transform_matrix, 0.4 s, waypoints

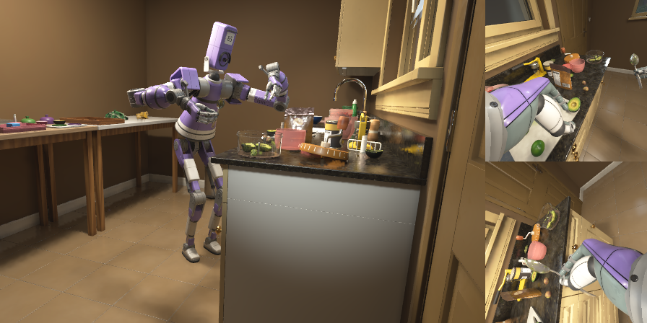R 579 -292 1026, 47 87 -15, 69 -47 -54, 0, tips 15 40 124, 21 53 126, 5 54 125, -13 51 121. L 490 109 1112, -5 -42 -91, -99 12 -1, 15, tips 15 -26 124, 15 -68 125, 6 -43 74, -10 -40 66. Base. Camera 1826 -1089 1099, -78 60 -19, 61 79 4
right matrix: 0.545 0.694 0.471 0.579 -0.149 -0.473 0.869 -0.292 0.825 -0.543 -0.155 1.026; gripper: 0.000; thumb: 0.015 0.040 0.124; index: 0.021 0.053 0.126; middle: 0.005 0.054 0.125; ring: -0.013 0.051 0.121
left matrix: -0.113 -0.992 -0.047 0.490 -0.900 0.122 -0.419 0.109 0.421 -0.006 -0.907 1.112; gripper: 0.015; thumb: 0.015 -0.026 0.124; index: 0.015 -0.068 0.125; middle: 0.006 -0.043 0.074; ring: -0.010 -0.040 0.066
base: 0.000 0.000 0.000

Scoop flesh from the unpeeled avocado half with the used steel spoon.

right matrix: 0.514 0.693 0.505 0.588 -0.409 -0.320 0.855 -0.260 0.754 -0.646 0.119 1.055; thumb: 0.015 0.049 0.121; index: 0.020 0.045 0.123; middle: 0.004 0.051 0.124; ring: -0.012 0.049 0.121
left matrix: -0.113 -0.992 -0.047 0.489 -0.900 0.122 -0.419 0.109 0.421 -0.006 -0.907 1.111; middle: 0.006 -0.043 0.075
